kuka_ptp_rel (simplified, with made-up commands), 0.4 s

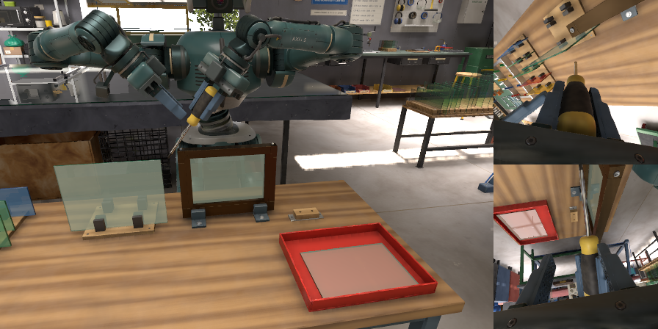R joints 105 50 -93 90 -46 77 -58, 475 -139 1103, -10 65 -76, -99 -14 1, 53. L joints 105 19 -90 90 117 -61 26, 451 -89 1092, -2 -59 -81, 68 59 -44, 29. Torso joints 380. Base. Camera 1179 -112 1279, -90 17 -41, 18 98 1

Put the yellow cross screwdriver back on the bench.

R: PTP_REL {A1 -0.18, A2 -1.18, A3 0.07, A4 -0.63, A5 -0.16, A6 -0.41, A7 0.37}
L: PTP_REL {A1 0.78, A2 5.27, A3 -5.23, A4 4.91, A5 0.70, A6 11.89, A7 29.94}
L: GRIP(1.2)
SET_torso({t1 1.1})
